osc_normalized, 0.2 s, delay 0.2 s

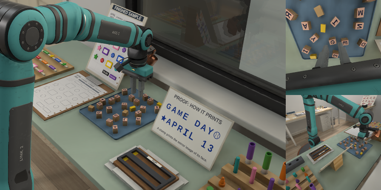R 704 1 800, 0 0 -100, 12 99 0, 25. Camera -314 -647 1536, 72 44 -53, 53 -85 2

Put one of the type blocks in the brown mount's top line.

[-0.011, -0.010, -0.033, 0.000, 0.002, 0.012, 0.55]
